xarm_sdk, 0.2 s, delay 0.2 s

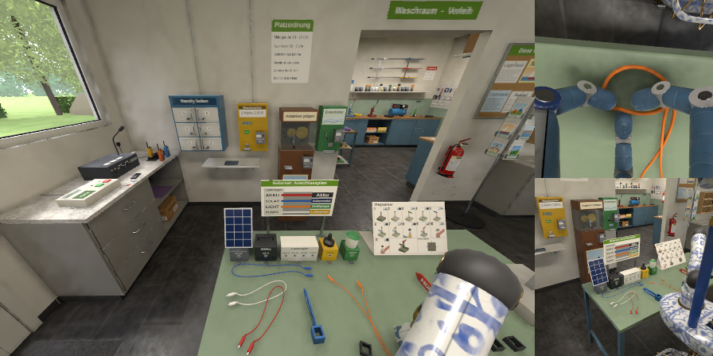R 313 -338 770, 0 0 -100, 43 90 0, 17, tips 0 -17 129, 15 8 129, -13 7 128. Base. Camera 32 150 1608, 90 -1 -45, -1 -100 0
arm.set_servo_cartesian([312.5, -337.6, 770.1, 179.8, -0.2, 154.8])
arm.set_gripper_position(100)
arm.move_thumb(0.0, -17.1, 129.5)
arm.move_index(14.9, 8.3, 128.7)
arm.move_middle(-13.2, 7.1, 128.4)
base.move(0.0, 0.0, 0.0)

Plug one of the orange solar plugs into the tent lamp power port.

arm.set_servo_cartesian([312.4, -337.9, 812.8, 179.8, -0.2, 154.8])
arm.set_gripper_position(180)
arm.move_thumb(0.0, -23.0, 132.9)
arm.move_index(19.9, 11.9, 133.2)
arm.move_middle(-20.2, 11.7, 132.8)
base.move(0.1, -0.1, 0.0)
